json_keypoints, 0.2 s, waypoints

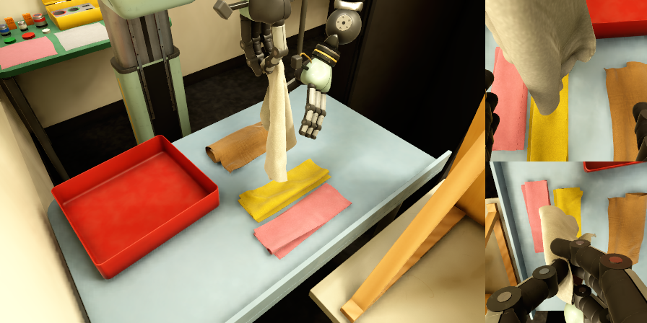R 542 4 399, 6 0 -100, -100 1 -6, 0, tips 0 -6 145, 23 -4 145, 0 8 149, -23 -4 145. L 520 103 215, 1 -62 -79, -100 6 -6, 126, tips 0 75 145, 23 -74 147, 0 -73 147, -23 -74 146. Base. Camera 984 -375 714, -58 41 -70, 60 80 -2
{"right": {"points": [534.7, 4.5, 518.7, 552.2, 4.0, 399.6, 532.2, 4.2, 398.4], "thumb": [0.0, -6.5, 145.3], "index": [23.0, -4.3, 144.9], "middle": [0.0, 8.4, 148.6], "ring": [-23.0, -3.7, 145.1]}, "left": {"points": [519.6, 177.5, 309.7, 447.5, 107.8, 211.3, 593.1, 98.9, 219.5], "thumb": [0.0, 74.6, 145.3], "index": [23.0, -73.8, 146.6], "middle": [0.0, -73.1, 147.3], "ring": [-23.0, -73.7, 146.5]}, "base": [0.0, 0.0, 0.000]}

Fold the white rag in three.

{"right": {"points": [534.4, 5.0, 518.2, 551.9, 4.6, 399.1, 531.9, 4.7, 397.9], "thumb": [0.0, 4.0, 140.5], "index": [23.0, -4.0, 145.2], "middle": [0.0, -3.2, 143.9], "ring": [-23.0, -4.7, 144.6]}, "left": {"points": [519.9, 184.3, 312.2, 447.6, 115.9, 213.1, 593.2, 106.7, 220.8], "thumb": [0.0, 75.5, 144.9], "index": [23.0, -74.1, 146.6], "middle": [0.0, -73.6, 147.1], "ring": [-23.0, -74.4, 146.4]}, "base": [-0.3, 0.4, -0.001]}
